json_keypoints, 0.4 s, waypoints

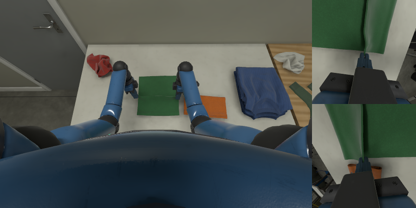R 451 -141 880, -31 6 -95, 95 0 -31, 4. L 457 131 886, -30 -25 -92, -95 0 31, 2. Base. Head 0 69. Camera 86 0 1700, 36 0 -93, 0 -100 0
{"right": {"points": [488.2, -148.0, 993.5, 440.3, -141.2, 883.1, 462.6, -141.3, 875.9]}, "left": {"points": [493.1, 161.0, 996.1, 445.9, 131.1, 889.2, 467.1, 131.0, 882.2]}, "base": [0.0, 0.0, 0.000], "head": [-0.002, 1.201]}

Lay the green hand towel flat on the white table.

{"right": {"points": [523.1, -147.9, 963.9, 460.4, -141.1, 861.0, 483.3, -141.1, 850.2]}, "left": {"points": [528.3, 157.8, 963.3, 468.5, 130.8, 862.3, 486.5, 130.7, 853.6]}, "base": [0.0, -0.1, 0.000]}
